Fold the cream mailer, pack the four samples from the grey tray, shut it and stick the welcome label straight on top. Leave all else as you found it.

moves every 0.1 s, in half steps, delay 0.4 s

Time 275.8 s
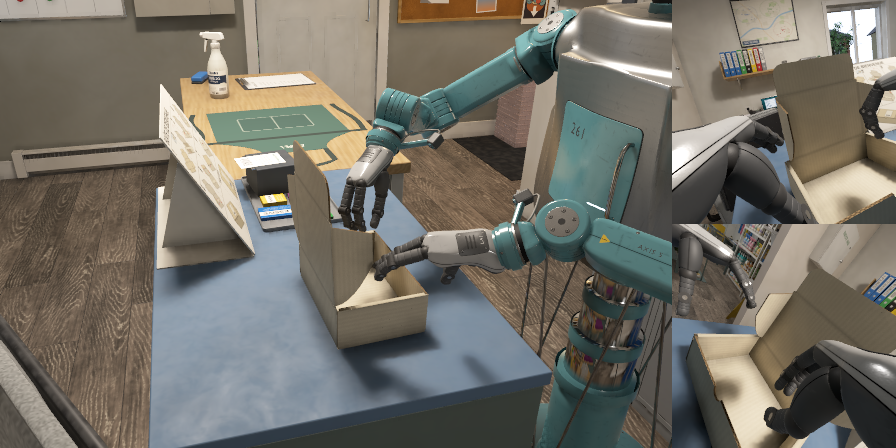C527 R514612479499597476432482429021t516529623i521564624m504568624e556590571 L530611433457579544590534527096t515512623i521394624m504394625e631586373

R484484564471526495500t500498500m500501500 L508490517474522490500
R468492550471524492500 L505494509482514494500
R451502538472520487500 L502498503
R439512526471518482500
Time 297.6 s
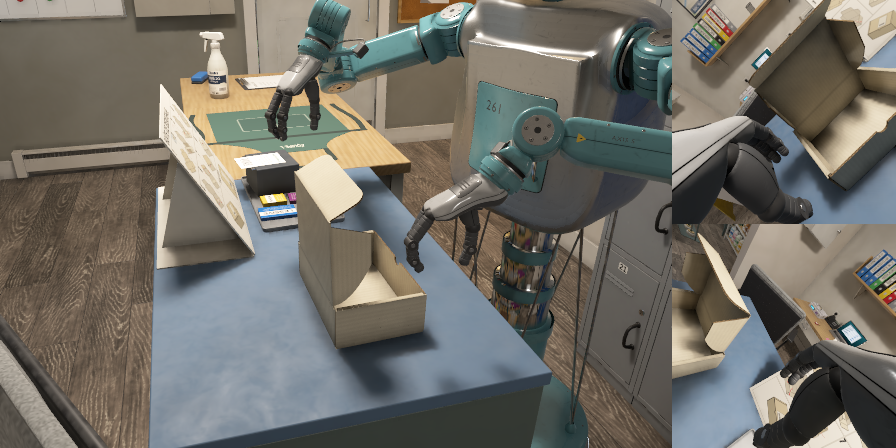C527 R482583522500600499430500428070t515504625i521590626m504589625e500572603 L540606435492600497596509525062t515491624i521415625m504415625e637563417

hold
R507532525500514500500m500498500 L506500482501510502500
R514562553500528500500t500503500i500497500m500495500 L511500463500522503500
R518578568500536500500m500495500 L515500455500526503500
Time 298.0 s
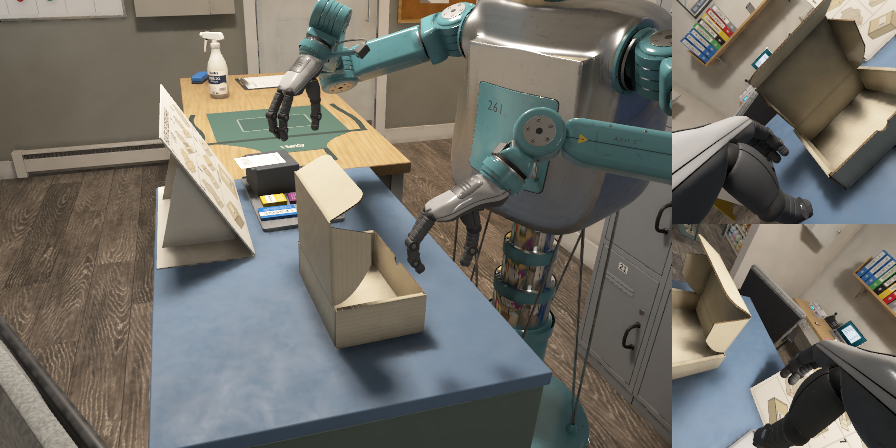C527 R482583522500600499430500428070t515504625i521590626m504589625e500572603 L540606434492600497597509525062t515491624i521415625m504415625e637563417

R518578568500536500500i500497500m500495500 L515498455501526504500
R517578566502536499500t500503500i500497500 L514500453501526504500
R517578566502536499500i500497500m500498500 L514500453501526504500
R517578566502536499500t500503500i500496500 L512500454500526503500
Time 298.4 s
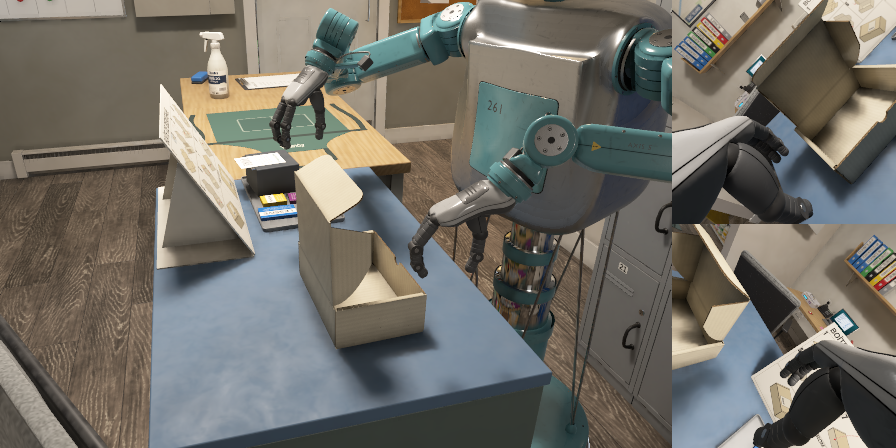C527 R484591529500600499422499438067t515506625i521588626m504586625e503575608 L541606430490600498598510515062t515491624i521415625m504415625e640561417

R516572562502532499500t500503500 L512498457498524504500
R511546540501520502500t500501500i500499500m500499500 L509498473500516503500
R504518515501508502500t501508499i500495499m500496499 L504500489
Rt500500499i501500500m500499500
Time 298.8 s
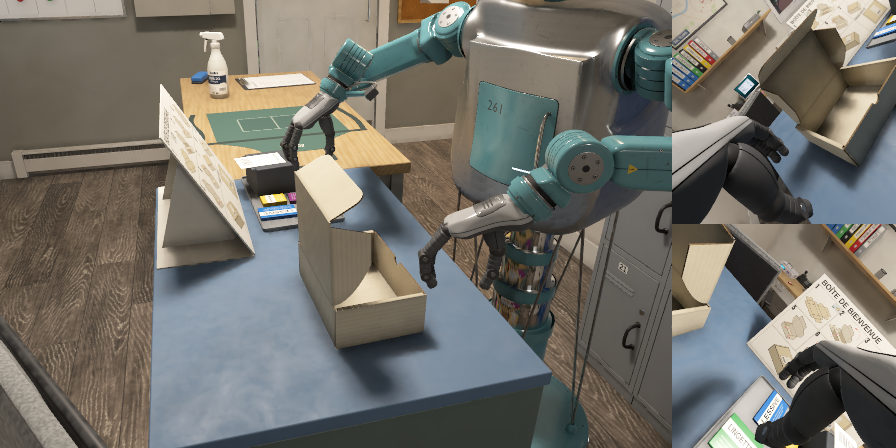C527 R487607542500600499408500460060t515509625i521584626m504582625e510579622 L544606420488599501599512497062t515491624i521415625m504415625e646559417

Rt500500499m500501500
Rt500498500i500502500
hold
hold
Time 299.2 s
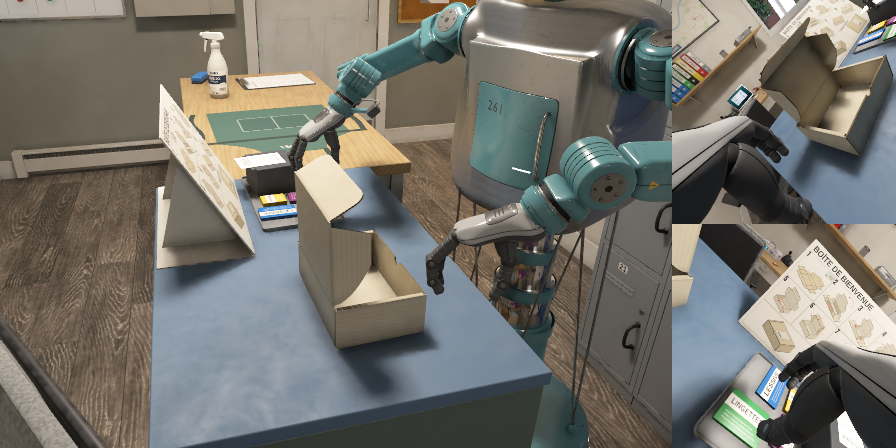C527 R489615549499600500404499472051t515514624i521580625m504580625e515580629 L546605416486599502598514487062t515491624i521415625m504415625e647559417

R502500499 L499500498
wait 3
R500538500t500498500i500501500m500502500
R500574500500498500500
R502586499i500501500 L500500500
R500576500500498500500
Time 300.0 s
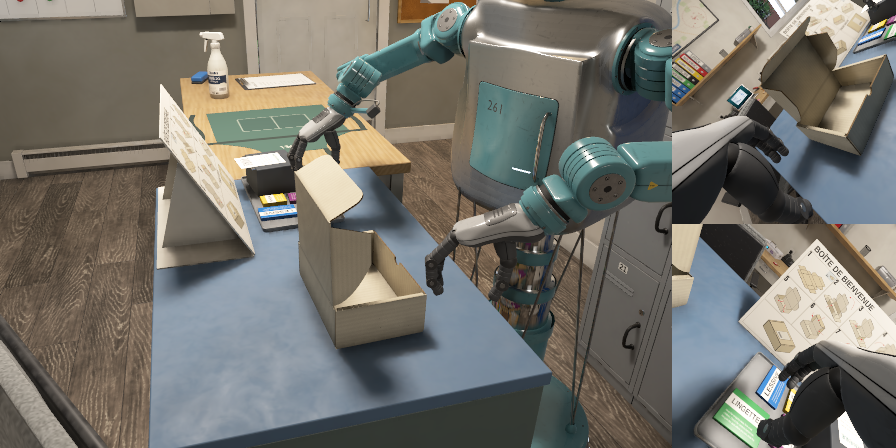C527 R489615549500600500404500472055t515512624i521582625m504582625e515581629 L546605415486599502598514487062t515491624i521415625m504415625e647559417

R501562502500498500500e511512504
R501548502
R500536500
R500528500
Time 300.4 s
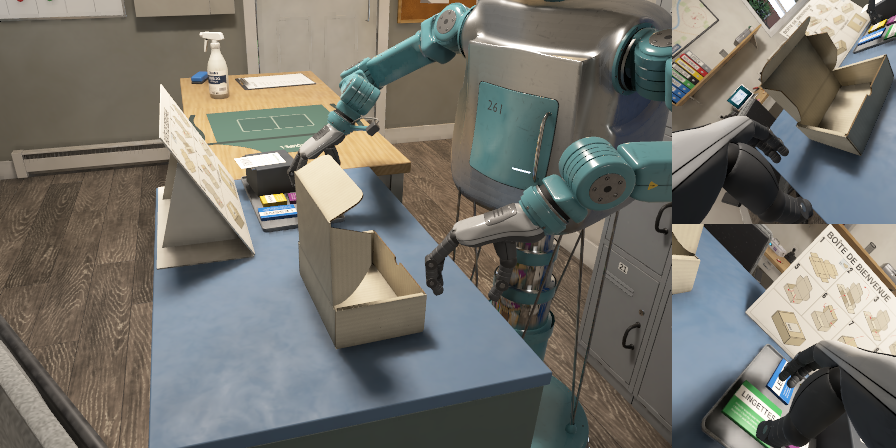C527 R489627549500600500404500471058t515510624i521583625m504583625e518584630 L545605416486599502598514487062t515491624i521415625m504415625e647559417

R500516500
hold
Ri500501500 L500500500
hold
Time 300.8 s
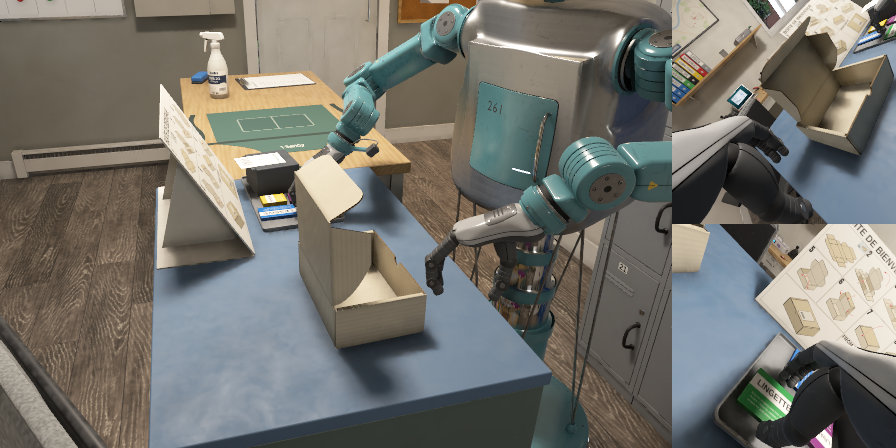C527 R490638549500600500405500470058t515510624i521583625m504584625e520587630 L545605415486599502598514487062t515491624i521415625m504415625e647559417

hold
Rt500506500i500495500m500495500
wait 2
Rt500501500i500499500m500501500
Rt500508500i500496500m500498500
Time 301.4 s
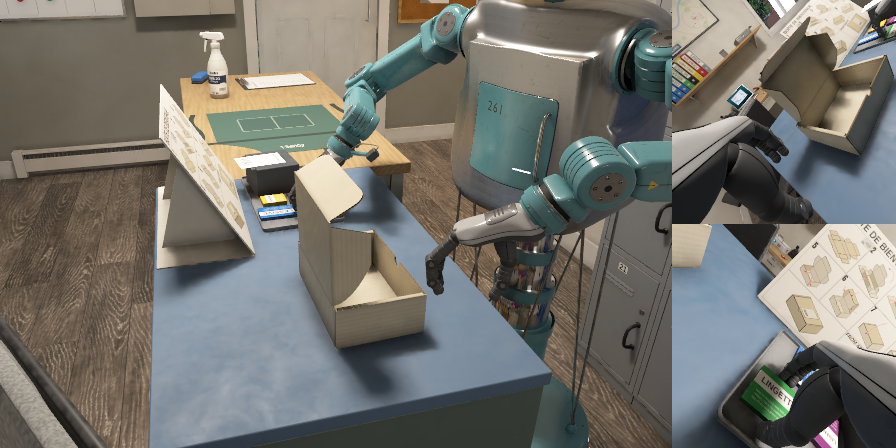C527 R489639549500600500405500470058t515510624i521583625m504583625e520588630 L546605415486599502598514487062t515491624i521415625m504415625e647559417

Rt501515498i500491499m500496499
Rt501520497i500488498m500494499
Rm500494499
Rt501519497i500487498m500492499
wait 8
R500500500
R500494500
R500486500
R500476500
R500466500
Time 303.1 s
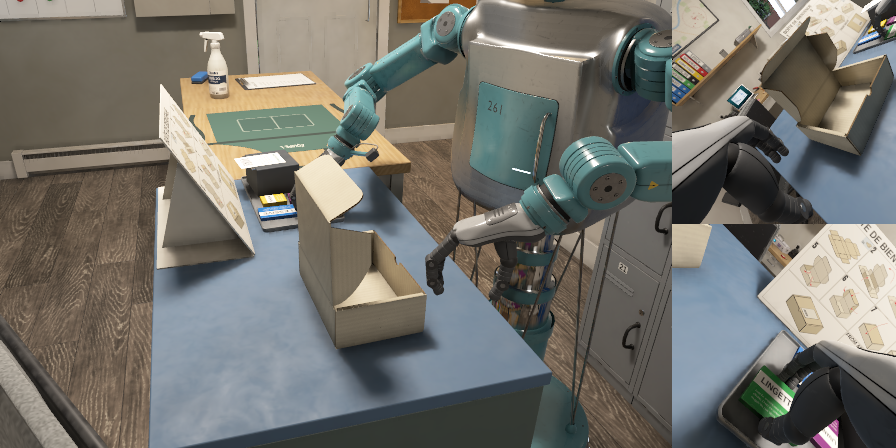C527 R489639549500600500405500470050t515514624i521579625m504579625e520588630 L546605415486599502598514487062t515491624i521415625m504415625e647559417

R500456500
R500448500
R500454500
R500476500
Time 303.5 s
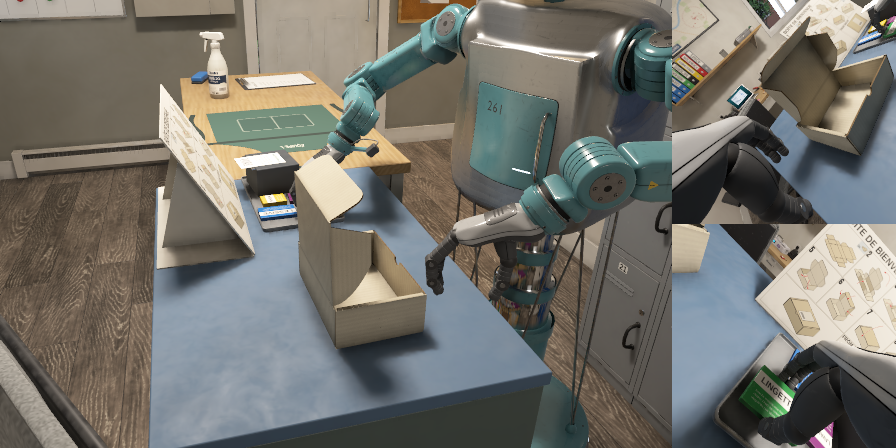C527 R490635549500600500405500470050t515514624i521579625m504579625e519586630 L546605415486599502598514487062t515491624i521415625m504415625e647559417

hold
hold
R502466499
R503434495
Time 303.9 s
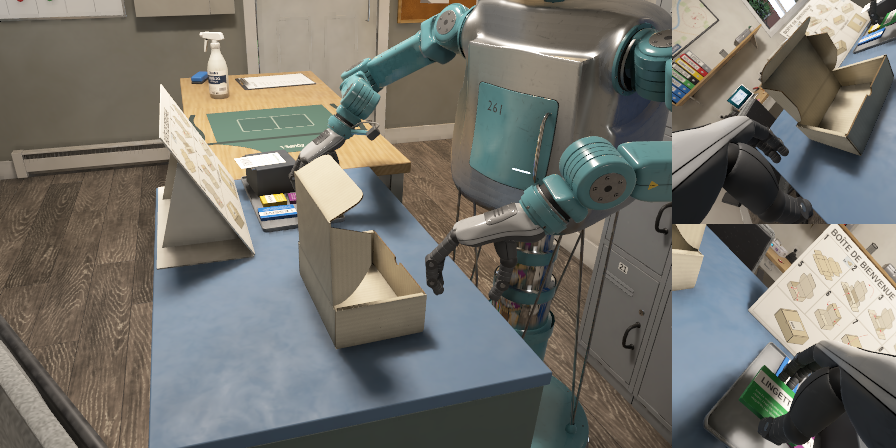C527 R490627549500600500405500470050t515514624i521579625m504579625e518584630 L546605415486599502598514487062t515491624i521415625m504415625e647559417

R512430473
R523448449e472516433
R531466430
R534480424
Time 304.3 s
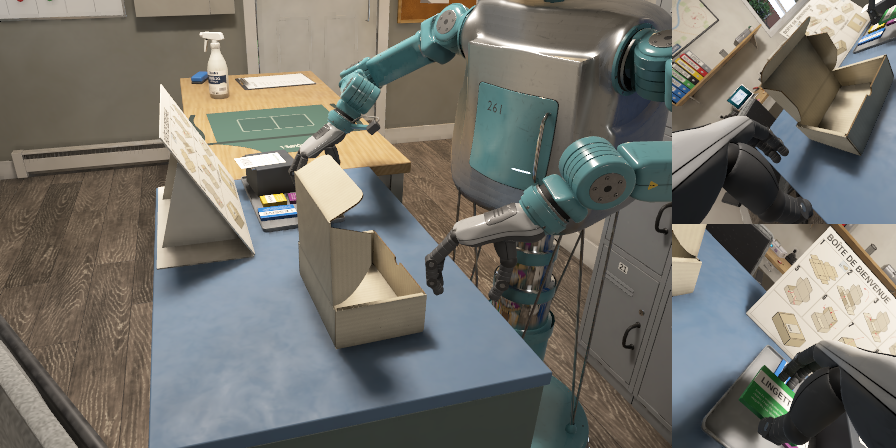C527 R490622549500600500405500470050t515514624i521579625m504579625e517583630 L546605415486599502598514487062t515491624i521415625m504415625e647559417

R536488423
R535488421
R536486420
R536486420e488494405
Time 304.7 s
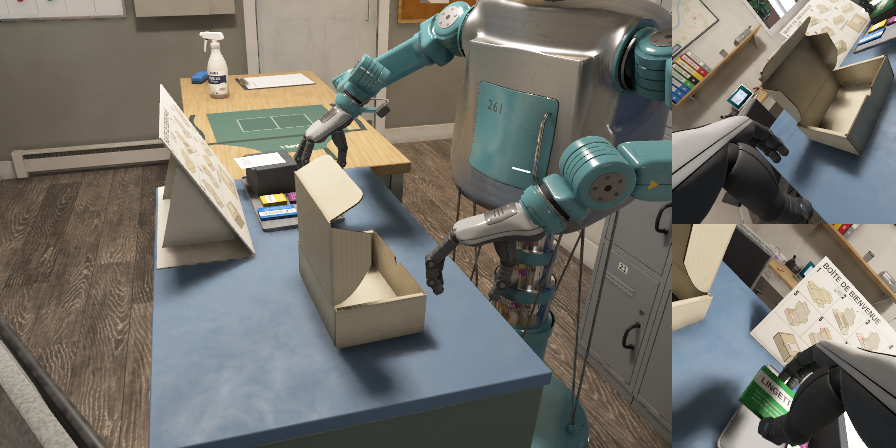C527 R495612538500600500405500470050t515514624i521579625m504579625e512585618 L546605415486599502598514487062t515491624i521415625m504415625e647559417

R535490421e477468413
R533492423e478458418
R534498420e491468418
R535502419e505478419
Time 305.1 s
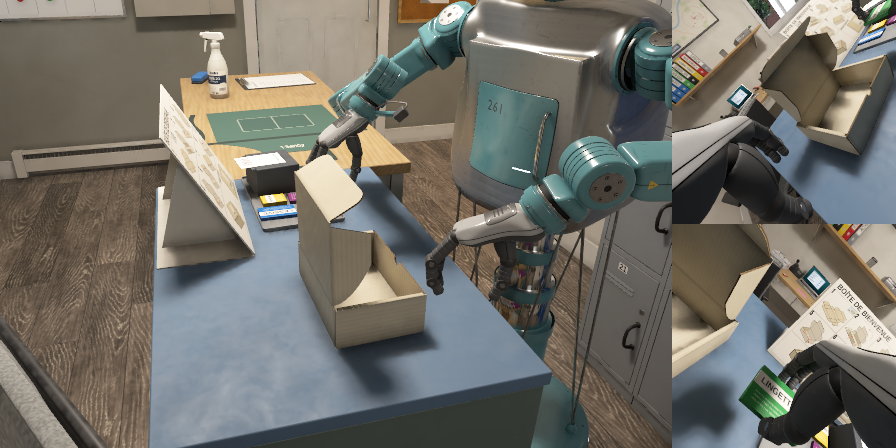C527 R503609519500600500405500470050t515514624i521579625m504579625e509590592 L546605415486599502598514487062t515491624i521415625m504415625e647559417

R534506420e508476423
R534506420e507466425
R532506421e507458425
R534506420e513454426
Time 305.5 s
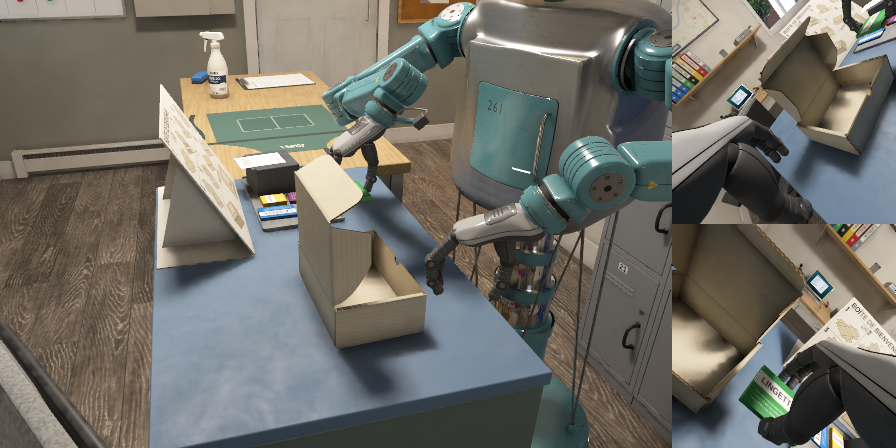C527 R510609503500600501405500470050t515514624i521579625m504579625e507583574 L546605415486599502598514487062t515491624i521415625m504415625e647559417

R534506420e519454427
R534506420e524452427
R532508421e534458427
R531508420e541462432
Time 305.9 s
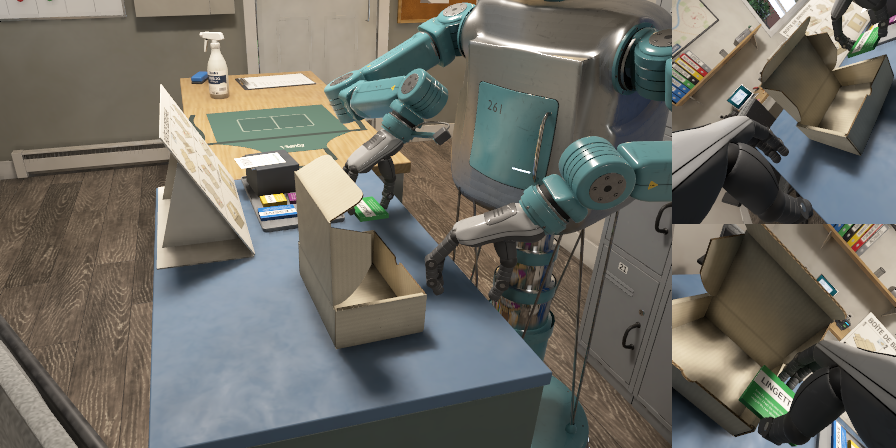C527 R517610486500600501405500470050t515514624i521579625m504579625e509575558 L546605415486599502598514487062t515491624i521415625m504415625e647559417

R528508419e548468434
R520508423e552478441
R492516432e545492457
R461524444497500500500e532500472
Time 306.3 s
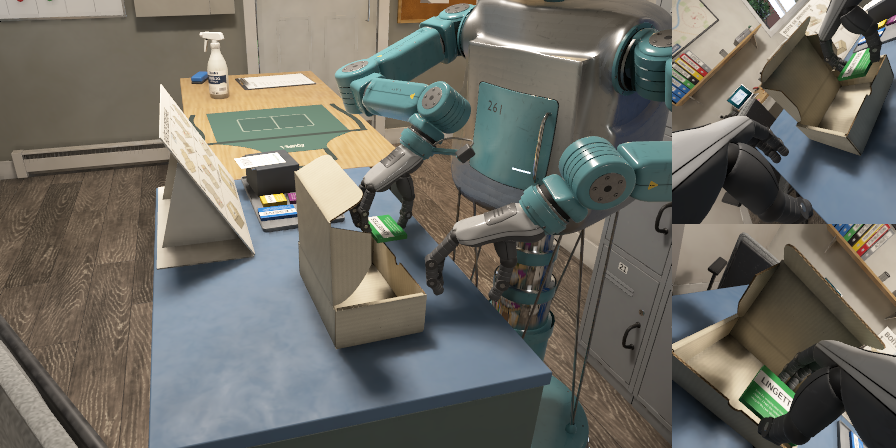C527 R523612472500600501405500470050t515514624i521579625m504579625e513568546 L546605415486599502598514487062t515491624i521415625m504415625e647559417

R443540463
R444554478
R463570489
R482578496
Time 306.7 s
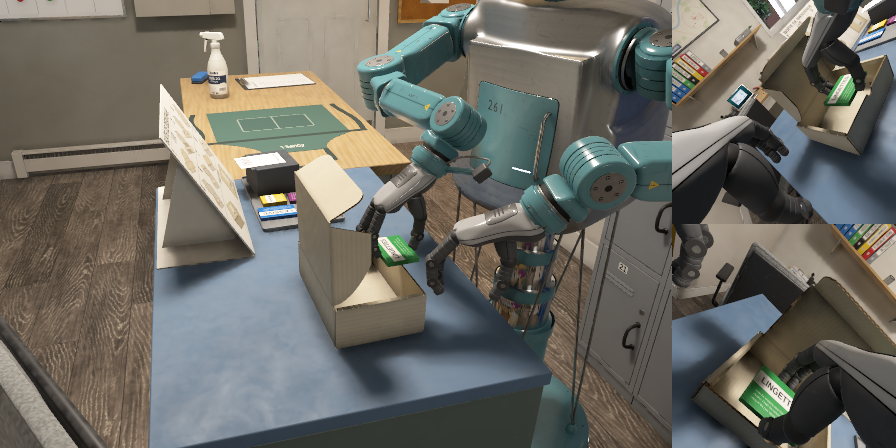C527 R524614456500600501405500470050t515514624i521579625m504579625e524563534 L546605415486599502598514487062t515491624i521415625m504415625e647559417

R496574501
R500562500
R500548500
R500534500
